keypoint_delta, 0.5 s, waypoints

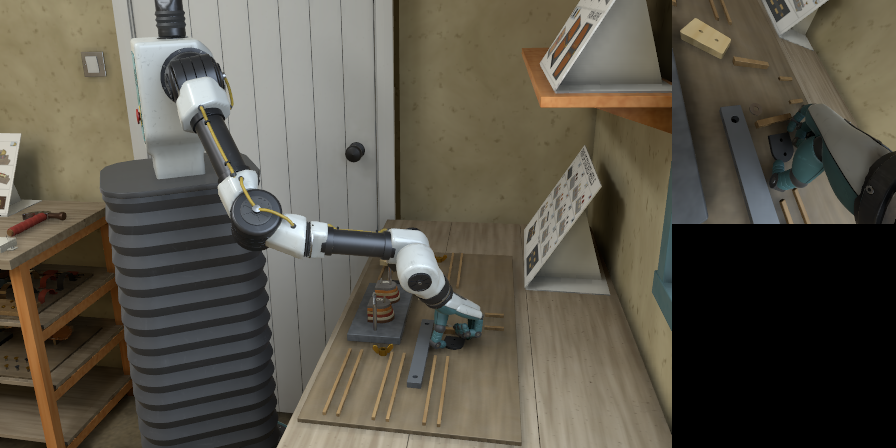R 216 678 1198, 0 100 0, 88 0 48, 32, tips 16 14 109, 16 79 110, 6 43 74, -10 40 66, -21 39 60. Base. Camera 1486, -1 32 95, 100 4 0

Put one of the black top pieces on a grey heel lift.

R499500499506500503495500497t501505498i501496498m500500499r500500500l500500500 B500500500
